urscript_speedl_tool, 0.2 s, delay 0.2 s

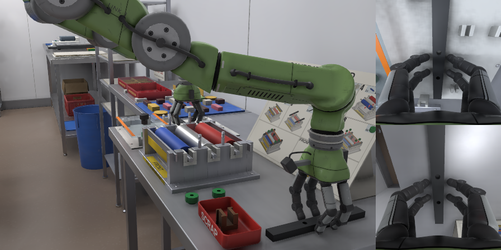R 251 376 668, 0 100 0, -40 0 92, 33, tips 18 -25 147, 18 25 147, -18 25 147, -18 -25 147. L -5 372 1330, -1 100 0, 93 1 37, 33, tips 19 24 146, 18 -25 146, -18 -25 146, -18 25 146. Base. Camera 381, 0 27 96, 100 0 0

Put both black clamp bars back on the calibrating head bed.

speedl(in_tool([0.001, 0.004, -0.002, 0.00, 0.00, 0.00]), a=5) # right
rq_move(221) # right
set_thumb([0.000, 0.017, 0.000]) # right
set_index([0.000, -0.014, 0.000]) # right
set_middle([0.000, -0.013, 0.000]) # right
set_ring([0.000, 0.014, 0.000]) # right
speedl(in_tool([-0.004, 0.001, 0.002, 0.00, 0.00, 0.00]), a=5) # left
rq_move(214) # left
set_thumb([0.000, -0.014, 0.001]) # left
set_index([0.000, 0.012, 0.000]) # left
set_middle([0.000, 0.012, 0.000]) # left
set_ring([0.000, -0.012, 0.000]) # left
set_base([0.000, 0.000, 0.00])
